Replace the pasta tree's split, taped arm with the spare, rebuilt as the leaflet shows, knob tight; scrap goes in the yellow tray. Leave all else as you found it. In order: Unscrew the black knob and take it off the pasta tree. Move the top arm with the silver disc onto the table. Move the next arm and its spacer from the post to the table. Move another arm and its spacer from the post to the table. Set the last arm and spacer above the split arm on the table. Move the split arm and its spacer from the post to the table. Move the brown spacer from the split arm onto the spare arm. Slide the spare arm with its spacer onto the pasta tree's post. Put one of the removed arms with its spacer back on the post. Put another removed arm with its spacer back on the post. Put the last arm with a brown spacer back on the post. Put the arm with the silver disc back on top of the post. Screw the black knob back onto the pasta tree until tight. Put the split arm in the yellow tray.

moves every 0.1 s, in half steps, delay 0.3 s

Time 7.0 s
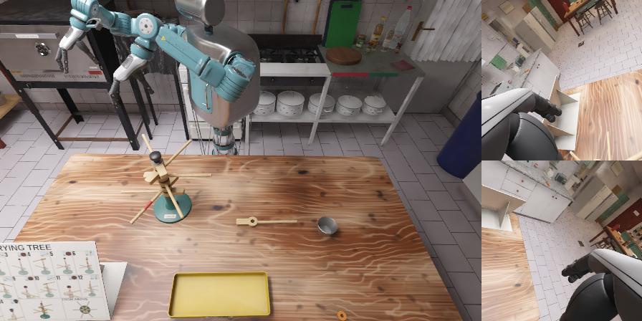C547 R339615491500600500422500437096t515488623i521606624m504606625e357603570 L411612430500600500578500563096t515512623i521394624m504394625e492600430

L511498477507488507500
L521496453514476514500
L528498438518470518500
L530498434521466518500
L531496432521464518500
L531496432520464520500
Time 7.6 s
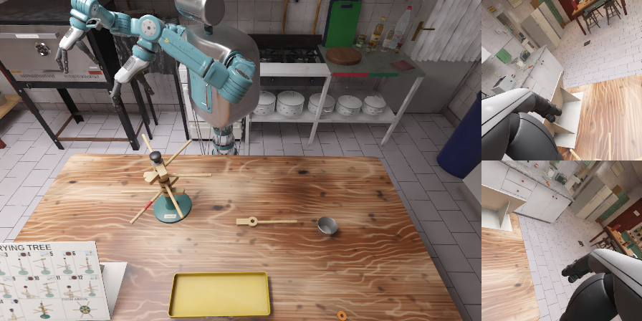C547 R339615491500600500422500437096t515488623i521606624m504606625e357603570 L413612426495600505572500569096t515512623i521394624m504394625e495602430

L533498434521464521500
L533498434521464521500
L531498435520464520500e533506501
L531498435520466520500e530506501
L531496435520466520500
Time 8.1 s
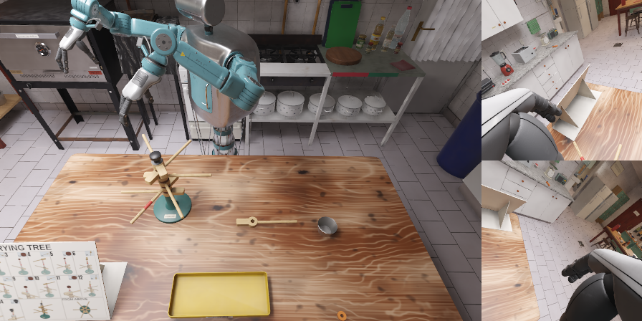C547 R339615491500600500422500437096t515488623i521606624m504606625e357603570 L421611408473594519546495588096t515512623i521394624m504394625e505607428

L531498435520464520500
L531498435520464520500
L531498435521464521500
L531498435521464521500
L530500436520464520500
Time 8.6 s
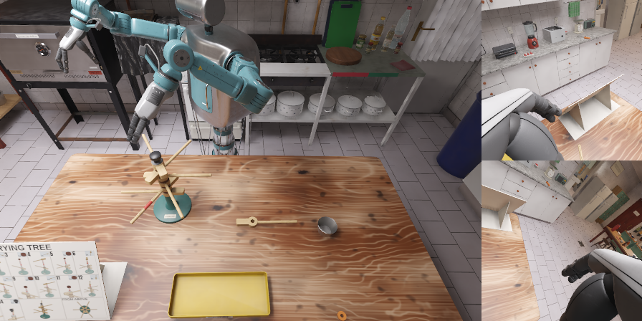C547 R339615491500600500422500437096t515488623i521606624m504606625e357603570 L428610391449583524517483597096t515512623i521394624m504394625e511610428

L530500436520464520500
L530498436520464520500
L530498439520464520500
L530498439520464520500
L528498438520464520500
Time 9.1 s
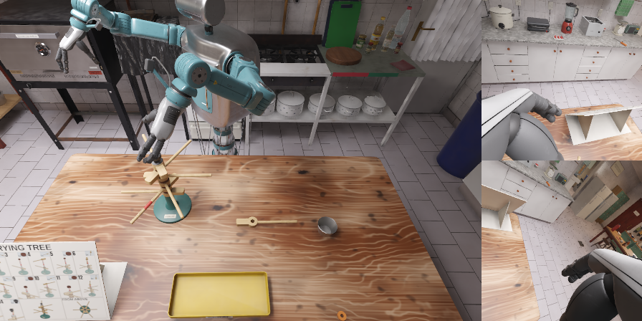C547 R339615491500600500422500437096t515488623i521606624m504606625e357603570 L436609373427566518490464593096t515512623i521394624m504394625e513611428

L528498438520464520500
L528498438520464520500
L527498439520466520500
L523498446517470517500
L518498459514474514500
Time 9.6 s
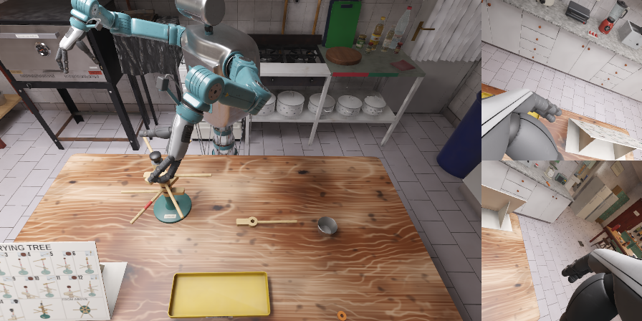C547 R339615491500600500422500437096t515488623i521606624m504606625e357603570 L443607356413549502470444577096t515512623i521394624m504394625e509610428

L511498477508484508500
hold
hold
hold
R484506521494512500500t500505501i500495501m500494500 L493508510490514496500t500495501i500505501m500506500
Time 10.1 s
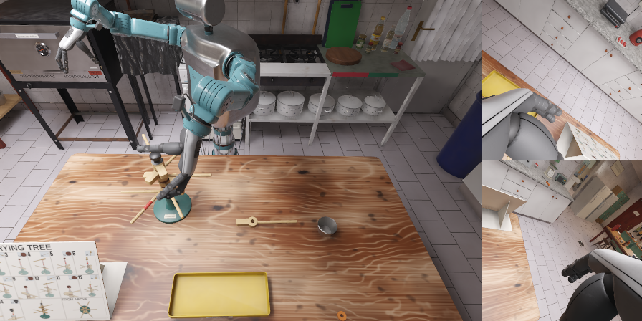C547 R339615491500600500422500437096t515488623i521606624m504606625e357603570 L448606343408537487463428559096t515512623i521394624m504394625e499603429

R470512544490524499500t500511501i500489501m500489500 L486516523482528493500t500489501i500511501m500511500
R462516558486530497500t500511501i500488501m500488500 L484520533475540491500t500489501i500512501m500512500e555540493
R459516561486532497500t500513500i500488500m500488500 L482520538470546490500t500487500i500512500m500512500
R456518564486534497500t500512500i500489500m500488500 L480524540467548490500t500488500i500511500m500512500
R456520564486534497500t500508500i500495500m500493500 L477524540469550491500t500488500i500511500m500512500
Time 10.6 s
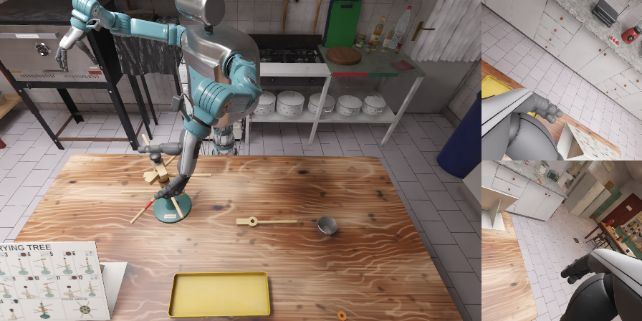C547 R336617495500600497417498444093t515493624i521600625m504601625e355605574 L447608345408539493467434567093t515507624i521400625m504399625e503607428

R458520562486534497500t500511500i500494500m500496500 L477522540470550490500t500494500i500503500m500502500
R458518562486534497500t500502500i500499500m500498500 L479522541469548489500t501482498i500510499m500505499
R458518562487534499500t500505500i500497500m500498500 L479522541469548489500t500498500i500502500m500503500
R459518564487534499500t501519498i500487499m500491499 L479522541470548490500t500488499i500509499m500507499
R458518562484534499500t500502500i500499500m500499500 L476522541470550490500t499506500i500498500m500501500
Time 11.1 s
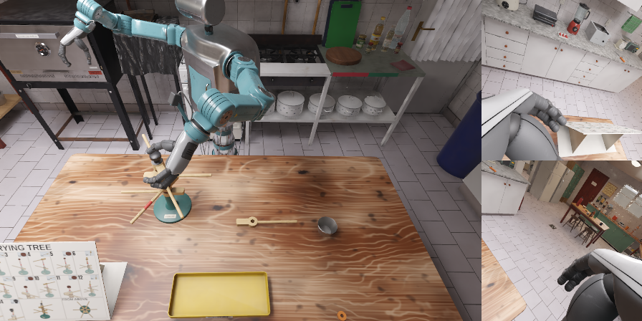C547 R325621511499598483404494472062t515509624i521586626m504587625e350611591 L442615357415549520498459591059t515490624i521417626m504416625e513616427

R458520562484534499500t500496500i500501500m500499500 L476522541467550490500t499505500
R458518562486534497500i500505500 L475522542467548490500m500498501
R458518562486534497500 L475522542470548490500
R459518561486534497500 L476522544470548490500
R459520561487534499500 L476524544469548489500
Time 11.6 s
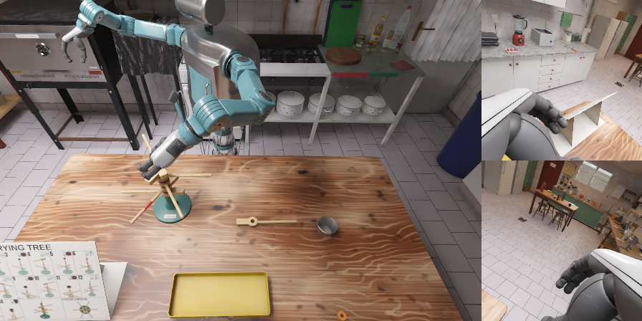C547 R313626528493595470400494505049t515517624i521581626m504582625e350617605 L436621369434566538537485592049t515484624i521421625m504419625e513619427

R465516555487530499500 L476522544469548489500e486498497
R472514545490524499500 L476522544470548490500
R483508525494514500500 L477522545470548490500
L477526545469548489500
L476528547469548489500
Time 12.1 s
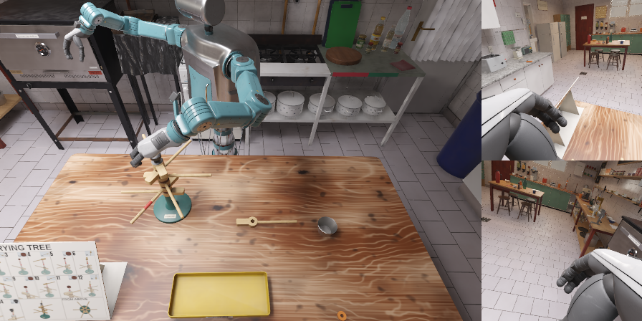C547 R302631543484591461406499535056t515511624i521582625m504583625e352621616 L431628380460582540573503568054t515488624i521419625m504418626e510621426

L476530547470548490500
L479532544470546490500
L479534544472544491500
L479536544473544490500
L480536542473542490500
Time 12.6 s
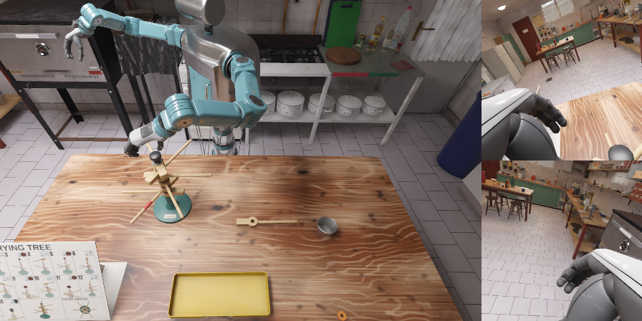C547 R300632547482590460409500541056t515511624i521582625m504583625e353621618 L425636392484595526596509527054t515488624i521419625m504418626e506623426

L483532537477536491500e487500499
L487526530482528493500
L492514517489516497500
hold
hold
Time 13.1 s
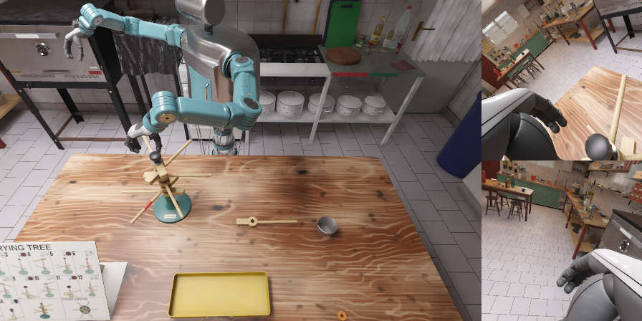C547 R300632547482590460409500541056t515511624i521582625m504583625e353621618 L420646404499600503599501485054t515488624i521419625m504418626e502625426

hold
L507518507
L513538513
L513546513
L508542508
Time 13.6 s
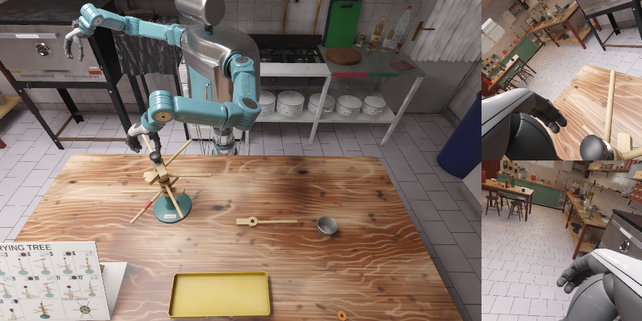C547 R300632546482590460409500541056t515511624i521582625m504583625e353621618 L420647405500600500598500480054t515488624i521419625m504418626e502625426

L504530504
L501518501
hold
L500502500
hold
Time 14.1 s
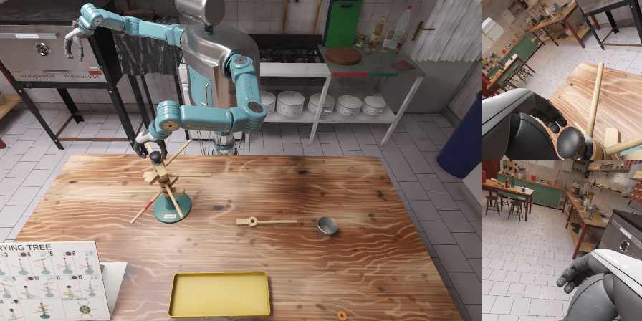C547 R300632547482590460409500541056t515511624i521582625m504583625e353621618 L422657407500600500598500480054t515488624i521419625m504418626e508629426

hold
Lt501494500i500505500m500505499
hold
Li500505500m500505500
Lt500496500i500504500m500504500
Lt500497500i500504500m500504500
Lt500497500i500504500m500505500
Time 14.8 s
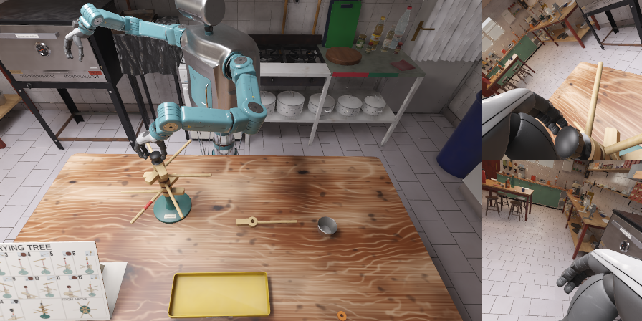C547 R300632547482590460409500541056t515511624i521582625m504583625e353621618 L422658407500600500598500480045t515483624i521423625m504422625e508630426

Lt500497500i500504500m500504500
Lt500501500i500504500m500504500
Li500499500m500504500
Lm500504500
Lm500504500
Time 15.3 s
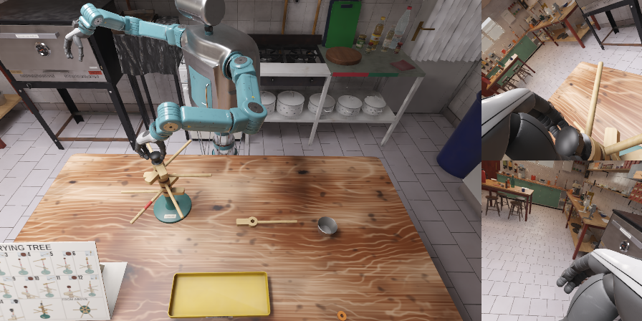C547 R300632547482590460409500541056t515511624i521582625m504583625e353621618 L422658407500600500598500480037t515480624i521428625m504429625e508630426

Lt500494500i500504500m500501500
Lt501485497i500511498m500504498
Lt501482496i500512497m500505498
L500502500500492500500t501479495i499513497m500507498
L500504500500478500500t502476494i499515496m500508497
L500504500500454500500t502475493i499516496
L501504499500426500500t504473492i499517495m500509497
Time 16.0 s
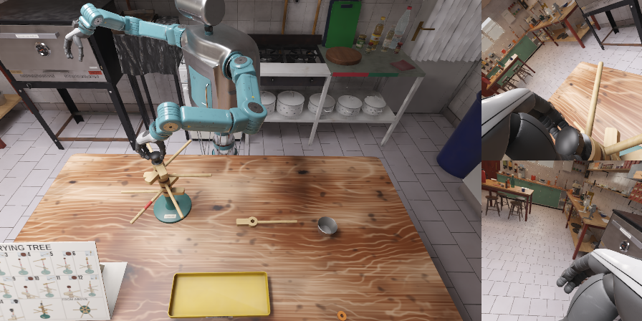C547 R300632546482590460409500541056t515511624i521582625m504583625e353621618 L422658407500600500598500481033t515479624i522429625m504432625e508630426

L501504499500408500500t505469490i499519494m501510497
L500504500500404500500t506466488i499522493m501511496
L499504499500402500500t506465487i499523492e486490497
L499504499500402500500t507465487m500512495
L499504499500400500500t512465487
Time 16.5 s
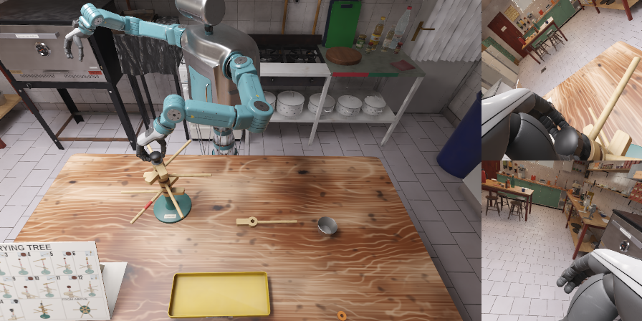C547 R300632547482590460409500541056t515511624i521582625m504583625e353621618 L422658408500600500595500530032t513478624i522430625m504432625e514629427

L500504497500400500500t516465487
L500504497499400499500
L499504499500402497500e415482503
L497504500499424499500e432470506
L496504499499460499500t510464486m501510496
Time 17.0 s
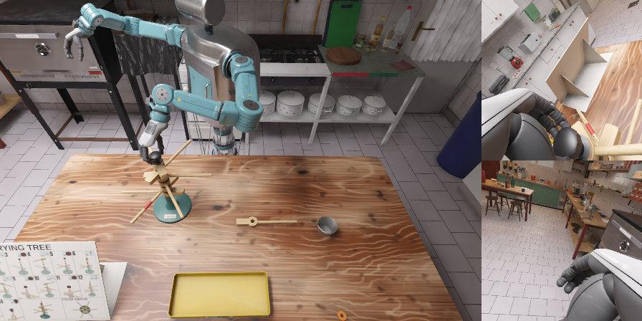C547 R300632547482590460409500541056t515511624i521582625m504583625e353621618 L422658408499600501536500593030t509477623i523432625m504433624e503627426

hold
Lt516464486
hold
L497502497t509481495i498511497m500506498
L497500497500498500500t499500500i500501500m500501500e500492500
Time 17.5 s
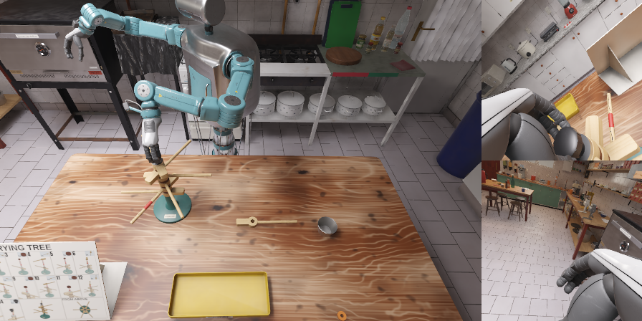C547 R300632547482590460409500541056t515511624i521582625m504583625e353621618 L422658408500600500484500599030t509477623i523431625m504432624e490624426

Lt499501500i500499500m500499500e500488500
Lt500501500i500498500m500498500
L497498500500498500500t501500500i500497500m500497500
Lt502501500i500497500m500497500
L500500500500510500500t504505500i500494500m500493500
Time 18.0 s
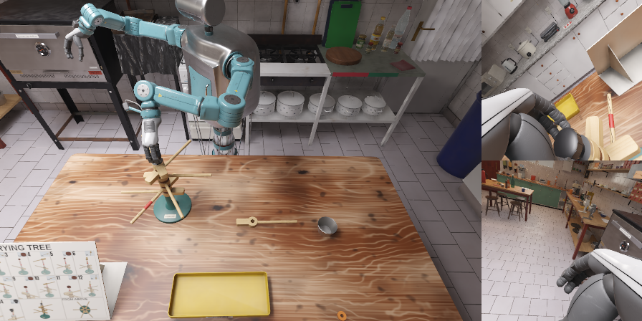C547 R300632547482590460409500541056t515511624i521582625m504583625e353622618 L422658407500600500484500599034t508480624i523431625m503432625e490622426

L501500499500530500500t506505500i499495500e531492497
L501500499500554500500t505503501i498497501
L501500501500578500500t503500501m501498501
L501502501500590500500
L500500500500594500500t501498500
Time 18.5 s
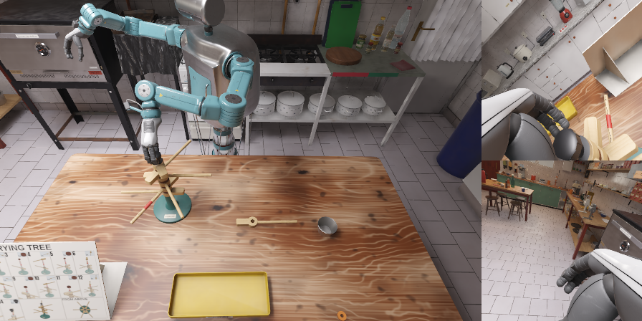C547 R300632546482590460409500541056t515511624i521582625m504583625e353621618 L422658407500600500498500600046t513485624i523424625m503424625e496621426

L500500500501596501500
L500500500501596501500
L501500499501594501500
L501500499501594501500
L499498499501594501500
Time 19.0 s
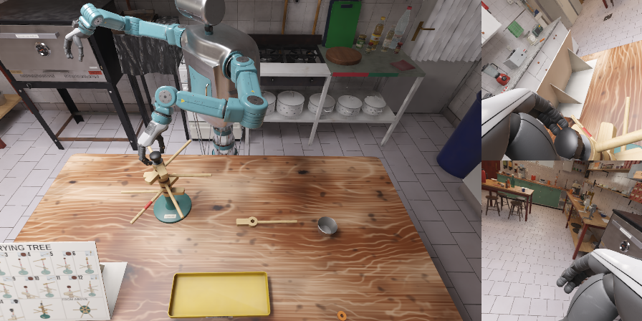C547 R300632547482590460409500541056t515511624i521582625m504583625e353621618 L422658408501600500567499574045t515483624i521424626m504423626e510623426

L499500499500596500500
L500500500499576501500
L499500501500538503500
L500500500500510500500
hold
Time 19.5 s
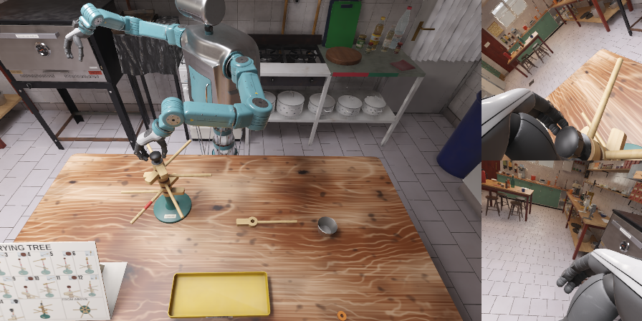C547 R300632547482590460409500541056t515511624i521582625m504583625e353621618 L422658407500600500599500489045t515483624i521424626m504423626e510626426

L500500500
Lt500495500i500506500m500506500
hold
Li500506499
Lt500501500i500504500m500506500
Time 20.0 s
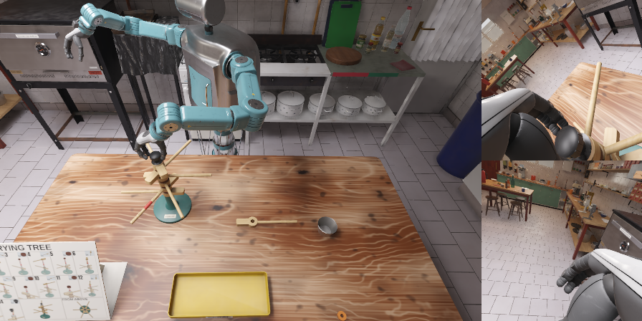C547 R300632546482590460409500541056t515511624i521582625m504583625e353621618 L422658407500600500598500480045t515483624i521424626m504423626e509627426

Li500501500m500506500
Lm500506500
Lt500498500i500503499m500501499
Lt501484497i499512497m500505497
Lt503470492i499520494m500510496
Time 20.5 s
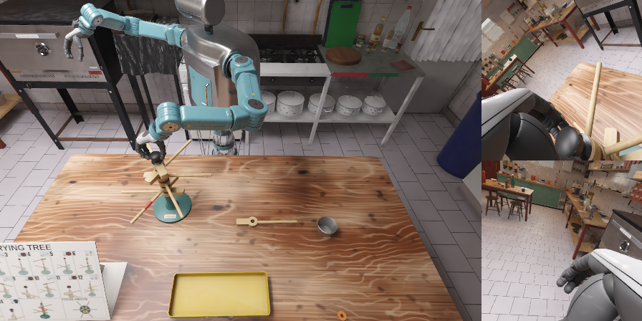C547 R300632547482590460409500541056t515511624i521582625m504583625e353621618 L422658407500600500598500480036t515481624i521428626m504432626e509627426

Lt504462486i499526491m500514495
L500500500500492500500i499526491
L500502500500476500500t504463486i499527490m501514495
L501504499500452500500e530492504
L501504499500426500500t507463486
L501504499500408500500
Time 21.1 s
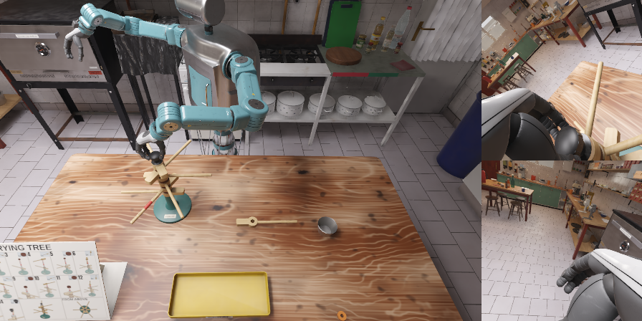C547 R300632547482590460409500541056t515511624i521582625m504583625e353621618 L422658407500600500599500487031t513478624i522431625m504433625e510627426

L501504499500402500500t514463486i496525491m500515494
L500504497500402500500
L501504499500402500500e460490494
L499504501500402500500
L496504501500402500500t508462485m501512495
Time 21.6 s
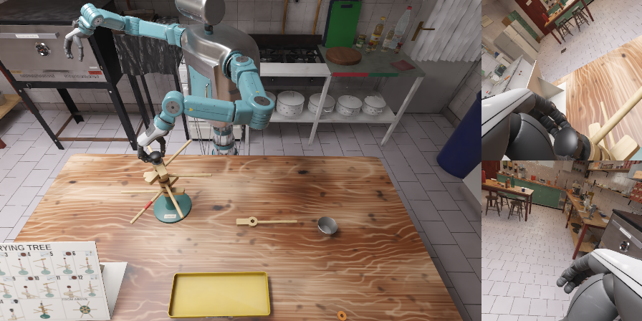C547 R300632547482590460409500541056t515511624i521582625m504583625e353621618 L422658407500600500584500554030t510478624i523432625m504433625e514625427

L497504500500400500500
L499504499500400497500t514462485e412488503
L497504500500422497500
L496504501499462499500
Le490494501
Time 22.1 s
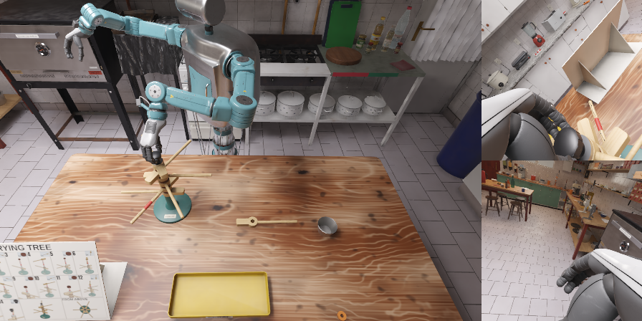C547 R300632547482590460409500541056t515511624i521582625m504583625e353621618 L423658407499600500510500600030t511478624i522432625m503434625e500623426

hold
L493504499
hold
L493504499501500499500t504479495i499514496m501505498
L493500499t500499500i500500501m500501500
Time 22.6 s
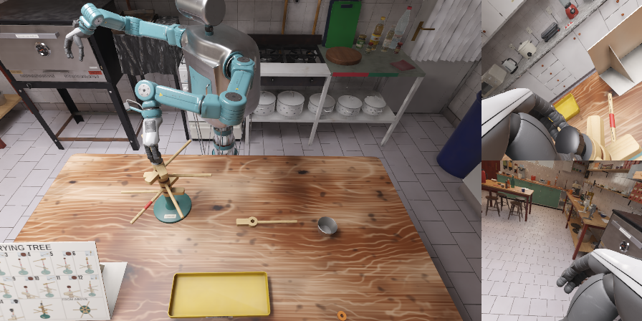C547 R300632547482590460409500541056t515511624i521582625m504583625e353622618 L423658408500600500484500599030t516479624i521431625m503435625e491621426

L493500499500498500500t500501500i500499500m500499500e496492501
Lt501501500i500498500m500498500e496490501
Lt502501499i500498499m500498499
Lt502501500i500497500m500498500
L497498500500512500500t501505500i500493500m500490500
L500498500500532500500t500503500i500495500m501489500e531492497
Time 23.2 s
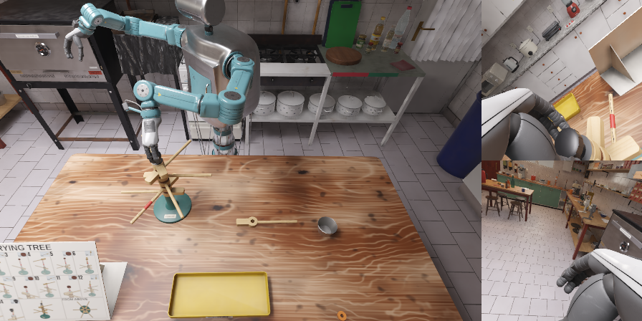C547 R300632547482590460409500541056t515511624i521582625m504583625e353621618 L423658407500600500482500598035t514482624i521430626m503433625e491619427

L501500501500556500500t500501500m501492500
L501502501501576499500t500499500m501498500
L500500500501590499500t500498500m500501500
L500500500500594500500
L500500500501596501500m500501500
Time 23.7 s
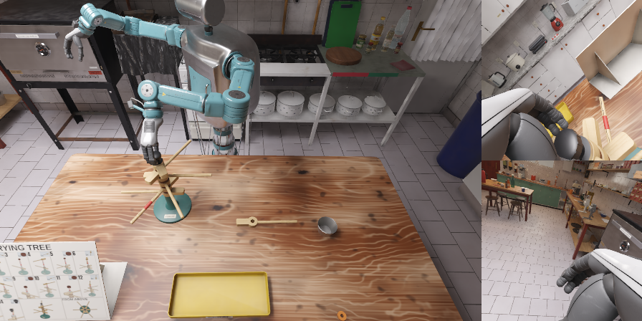C547 R300632547482590460409500541056t515511624i521582625m504583625e353621618 L422658407500600500505500600048t515485624i521423626m504422625e496618426

L500500500501596501500
L501500499501594501500
L501500499501594501500
L500500500501594501500
L499500499500596500500
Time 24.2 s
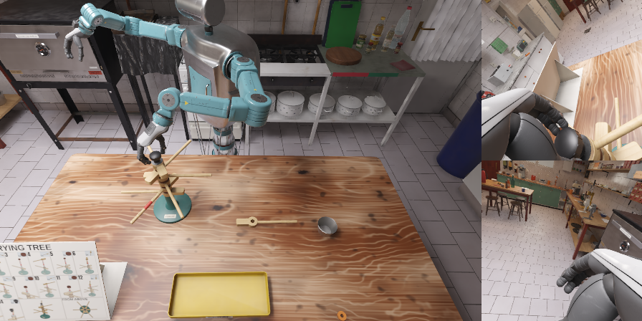C547 R300632547482590460409500541056t515511624i521582625m504583625e353622618 L422658408501600500584499554045t516483624i521423625m504423625e514623427

L499500499500576500500
L499500501501538501500
hold
hold
hold
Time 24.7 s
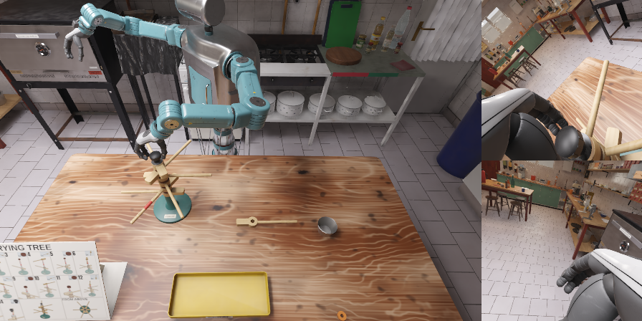C547 R300632546482590460409500541056t515511624i521582625m504583625e353622618 L422658407500600500599500484045t516483624i521423625m504423625e510625426

Lt500495500i500505500m500505500
hold
Li500505500m500505500
Lt499501500i500505500m500505500
Li500501500m500505500
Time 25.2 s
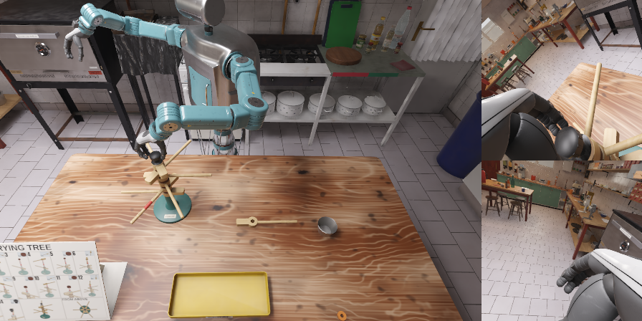C547 R300632546482590460409500541056t515511624i521582625m504583625e353621618 L422658408500600501598500480039t516481624i521427625m504426625e509625426

Lm500505500
Lm500505500
L501500499t501493499i500506499m500501499
Lt501483497i499512497m500504498
Lt502475494i499517495m500507497
L501502499500492500500t502474493i499519495m501509497e511494503
L500504500500476500500t502474493i499520495m501510497e517494503
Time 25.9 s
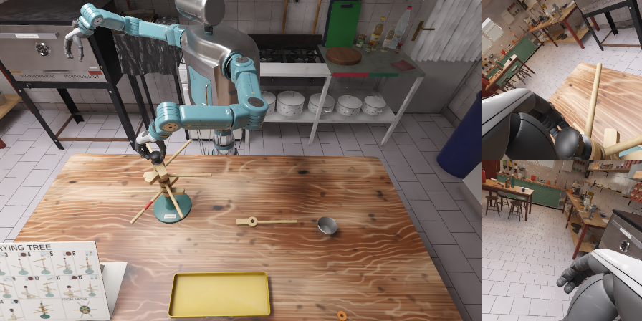C547 R300632547482590460409500541056t515511624i521582625m504583625e353621618 L422658407500600500598500480035t515480624i521429626m504432625e509625426

L501504499499452499500
L501506499499428499500t503470490i499522493m500510496
L501506499500412500500t505466489i499523492m500512496
L503506497500406500500t510462486i499524491m500513495
L501506496500404500500t513463486m500514495e486488497
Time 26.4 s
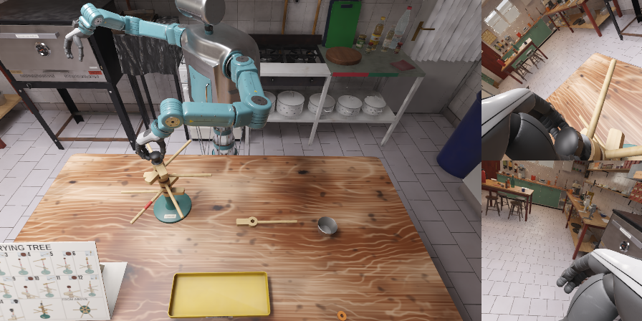C547 R300632547482590460409500541056t515511624i521582625m504583625e353621618 L422658408501600500600499505032t512478624i521431626m504432625e512624427

L501506496500402500500
L501504499500402500500i498524491
L500506500499404499500
L497506500499404499500
L497506500499404499500e412488503
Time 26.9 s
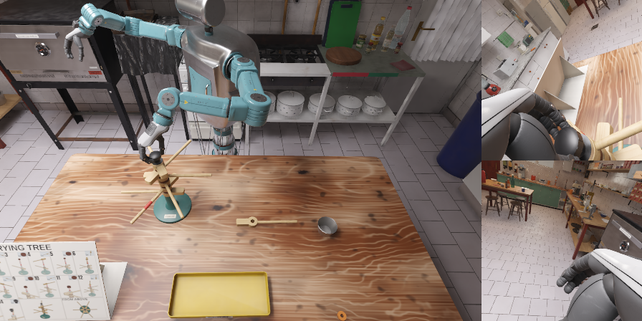C547 R300632547482590460409500541056t515511624i521582625m504583625e353622618 L422658407500600501562500579031t513478624i522432625m504434625e512621427

L497504500499426499500
L497504500499464499500t509462486m501511496
L497506500500490500500
L496506499500498500500
hold
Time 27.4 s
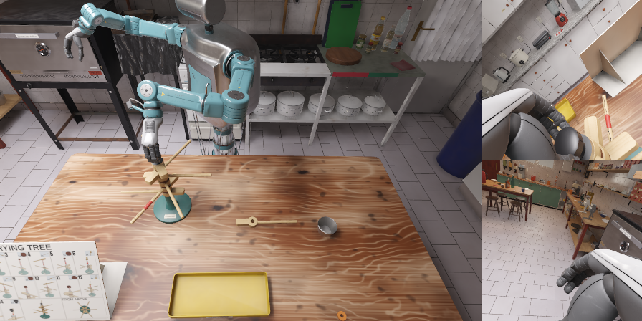C547 R300632547482590460409500541056t515511624i521582625m504583625e353621618 L423658407500600500491500600031t513478624i522432625m503434625e494619426

L496504499t505480495i499513496m500506498
L496500499500498500500t499500500i500501500m500501500
Lt500501500i500499500m500499500
Lt500501500i500498500m500498500
Lt501501500i500498500m500497500
Lt501501500i500497500m500497500
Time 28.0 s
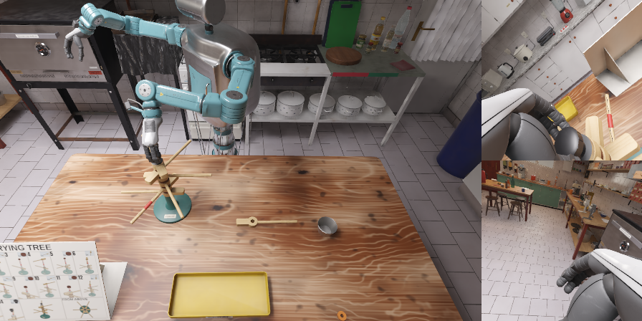C547 R300632547482590460409500541056t515511624i521582625m504583625e353621618 L423658407500600500488500599033t513481624i522431625m503433625e492619427

L499500501500508500500t502506500i500492500m500490500
L500500500500524500500t503509500i499490500m501488500
L500500500500542500500t502506500
L500500500501558499500t501502500
L500500500500568500500t500499500m500499500
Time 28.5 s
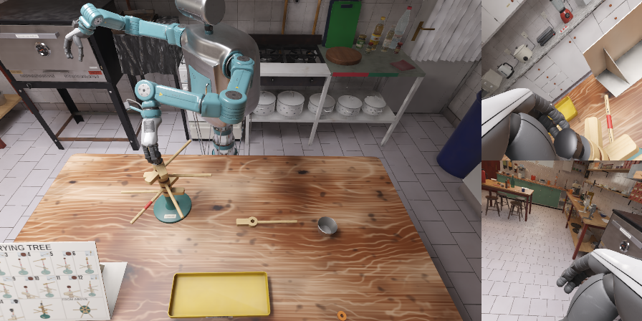C547 R300632547482590460409500541056t515511624i521582625m504583625e353621618 L422658407500600500492500600044t514485624i522425626m503426625e494619426

L501500499500570500500
L501500499501570501500
L500500500501570501500e549502504
L497500497500556500500
L490498490500532500500
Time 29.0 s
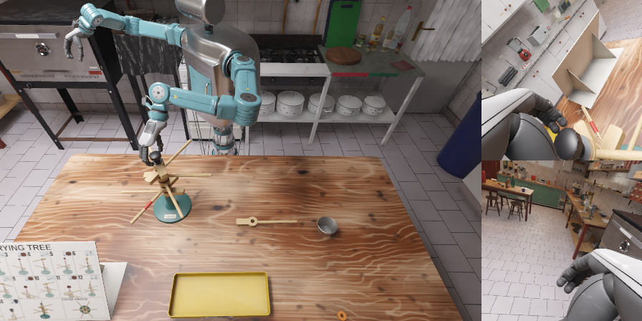C547 R300632547482590460409500541056t515511624i521582625m504583625e353621618 L422658407501600500547500588054t515488624i521419625m504419625e508621426

L479498487501514501500
L470500493501506501500
L467500496500504500500
L467500499499506501500t502492500
L470500496499506501500t502487501
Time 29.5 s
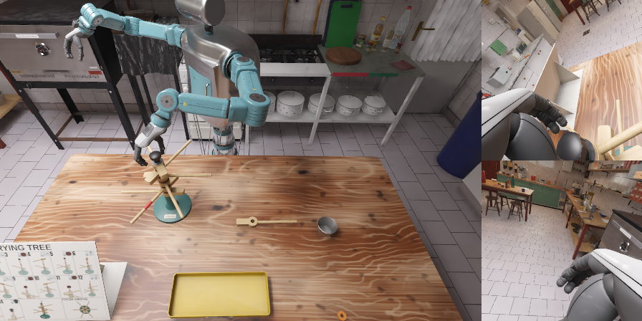C547 R300632547482590460409500541056t515511624i521582625m504583625e353621618 L420658406500600500575500566057t514491624i521419625m504419625e510621426

L476502487500506500500t501485500
L482502479500506500500t498483500
L489502475499506501500t495483499
L496502473497506500500t492488499
L507504473499506499500t490494499
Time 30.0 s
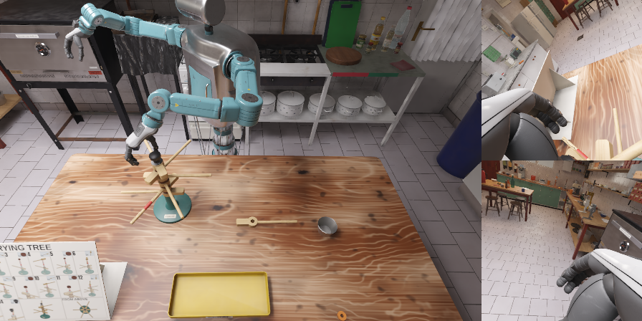C547 R300632547482590460409500541056t515511624i521582625m504583625e353621618 L413657406500600501578500562062t520495624i521419625m504419625e504621426

L513504479500506500500t491501500
L517504483500506500500t493505501
L520502489500506500500t494509501
L523502497500506500500t497511501
L524502504501506499500t499512501
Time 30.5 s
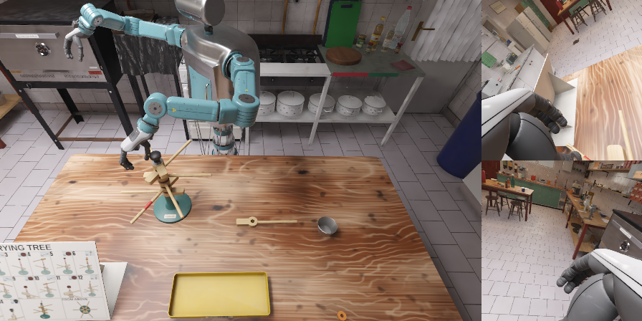C547 R300632546482590460409500541056t515511624i521582625m504583625e353621618 L411657400500600500582500557041t516475623i521419625m504419625e503622426

L523504511501506499500t502513501
L518504518500506500500t504513501
L513502524500506500500t506511500
L506500528501506499500t508509500
L497500528501506499500t510505500
